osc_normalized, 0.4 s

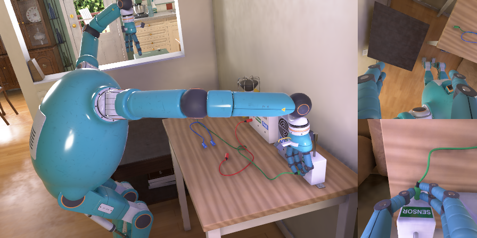R 504 -682 50, 5 -2 -100, 21 98 -1, 6, tips 0 -12 144, 12 12 146, -12 11 146. L 357 256 356, 0 0 -100, 0 -100 0, 126, tips 0 75 145, 12 -74 147, -12 -74 147. Base. Camera -169 -1236 665, 39 82 -42, 86 -49 -13

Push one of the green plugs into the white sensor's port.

[0.034, -0.013, 0.001, 0.001, -0.016, 0.012, 1.00, 0.000, 0.010, -0.010, 0.000, -0.016, -0.010, 0.000, -0.017, -0.012, 0.000, 0.000, 0.000, 0.000, 0.000, 0.000, -1.00, 0.000, 0.000, 0.000, 0.000, 0.000, 0.000, 0.000, 0.000, 0.000, 0.000, 0.000, 0.000]
